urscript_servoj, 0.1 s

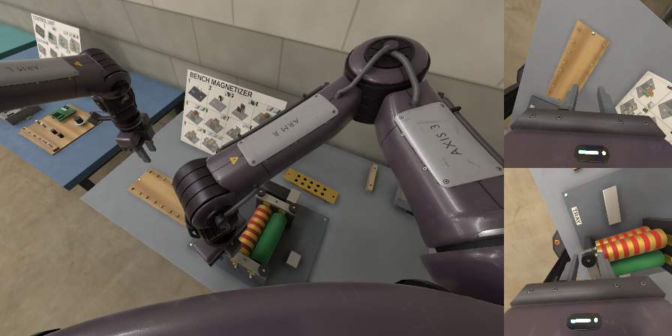R joints 99 2 -105 119 -73 0 164, 274 40 977, 0 0 -100, 66 -75 0, 36. L joints 111 30 -133 74 -63 26 -148, 589 269 1002, 0 0 -100, 98 -19 0, 36. Torso joints 807. Base. Camera 129 -6 1508, 58 -7 -81, -12 -99 0
servoj([1.7203, 0.0355, -1.8407, 2.0741, -1.2663, 0.0007, 2.8651]) # right
rq_move(172) # right
servoj([1.9296, 0.5257, -2.3241, 1.2857, -1.1017, 0.4479, -2.5858]) # left
rq_move(171) # left
set_torso([0.807])
set_base([0.000, 0.000, 0.0000])

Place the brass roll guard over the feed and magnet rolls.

servoj([1.8181, 0.0361, -1.8356, 2.1044, -1.2267, 0.0821, 2.8961]) # right
rq_move(93) # right
servoj([1.9299, 0.5268, -2.3238, 1.2875, -1.1015, 0.4467, -2.5851]) # left
set_base([0.000, 0.000, -0.0003])
